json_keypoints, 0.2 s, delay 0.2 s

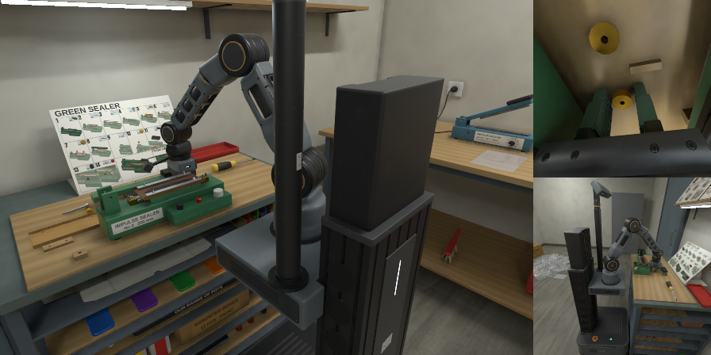R 451 125 25, 0 0 -100, 100 -5 0, 31. Base. Camera -452 576 467, 68 -62 -39, -68 -74 -2
{"arm": {"points": [451.4, 124.8, 145.1, 426.0, 126.5, 25.2, 476.5, 124.0, 25.1]}, "base": [0.0, 0.0, 0.000]}

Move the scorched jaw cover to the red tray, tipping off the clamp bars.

{"arm": {"points": [451.2, 124.9, 159.0, 423.7, 126.6, 39.1, 478.2, 124.2, 39.0]}, "base": [0.1, 0.0, 0.000]}
